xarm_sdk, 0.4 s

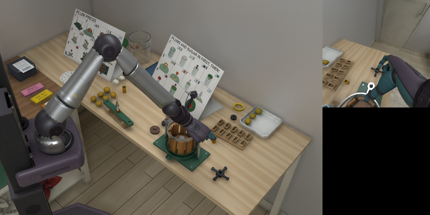R 658 -136 199, 41 26 -87, 41 -91 -8, 59, tips 15 -13 123, 17 76 108, 6 45 63, -10 43 56, -22 42 51. Base. Camera 7 -1048 1391, 32 66 -68, 90 -43 1
arm.set_servo_cartesian([657.8, -136.3, 199.0, -174.8, -28.6, 21.7])
arm.set_gripper_position(521)
arm.move_thumb(15.4, -13.3, 122.6)
arm.move_index(16.8, 76.2, 108.2)
arm.move_middle(6.0, 45.0, 62.8)
arm.move_ring(-10.1, 43.5, 55.7)
arm.move_little(-21.5, 41.9, 51.0)
base.move(0.0, 0.0, 0.0)

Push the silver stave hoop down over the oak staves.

arm.set_servo_cartesian([663.9, -149.8, 163.0, -175.1, -29.2, 21.8])
arm.set_gripper_position(529)
arm.move_thumb(15.4, -14.3, 122.6)
arm.move_index(17.1, 75.7, 108.0)
arm.move_middle(6.0, 45.0, 62.7)
arm.move_ring(-10.2, 43.7, 55.4)
arm.move_little(-21.6, 41.9, 51.2)
base.move(-0.2, 0.0, 0.0)
